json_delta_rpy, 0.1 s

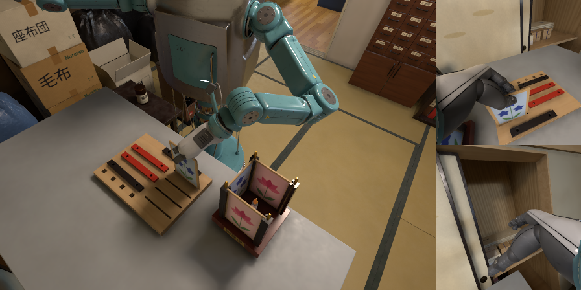R 525 -292 480, 85 26 -45, 44 -83 36, 96, tips 15 -12 123, 21 106 124, 4 106 125. L 528 179 161, -14 -52 -84, -98 22 3, 0, tips 15 -39 124, 24 -52 126, 6 -53 125. Base. Camera 868 434 690, -59 -26 -77, -43 90 3

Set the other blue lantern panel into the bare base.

{"left": {"position": {"x": 0.1, "y": 2.7, "z": 18.0}, "rotation": {"roll": 0.0, "pitch": 0.0, "yaw": 0.8}}}
